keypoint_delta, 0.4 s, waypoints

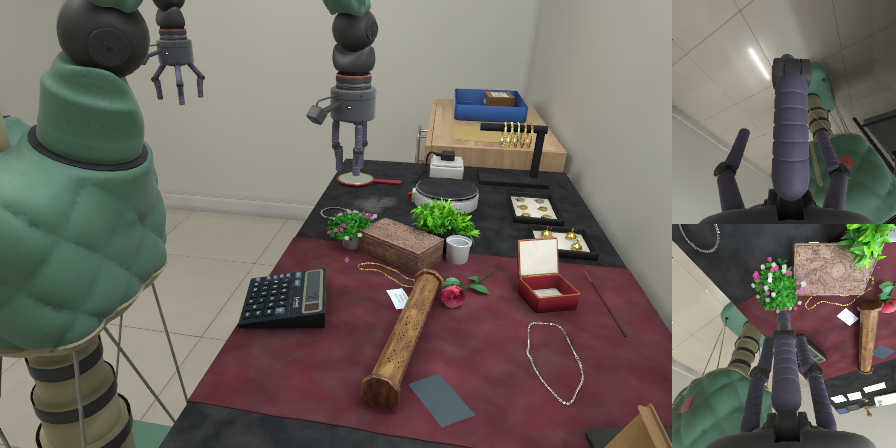R 31 296 909, -1 100 0, 98 1 -21, 34. L -391 242 1269, 0 100 0, 98 0 -21, 102. Camera 477, 0 42 91, 100 0 0

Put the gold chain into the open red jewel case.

R517578424505500499496499501 L499500500
